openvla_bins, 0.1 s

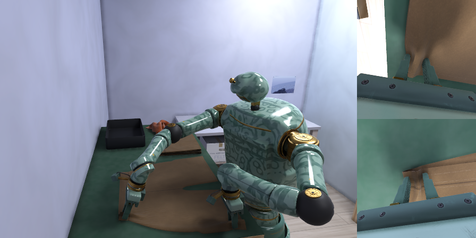R -209 371 1000, -35 91 23, -18 -30 94, 28. L 207 390 965, 12 94 33, -17 -31 94, 28. Base. Camera 677, 1 -95 -30

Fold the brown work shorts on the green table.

127 128 129 128 128 128 51 128 127 129 128 128 128 51 128 128 128
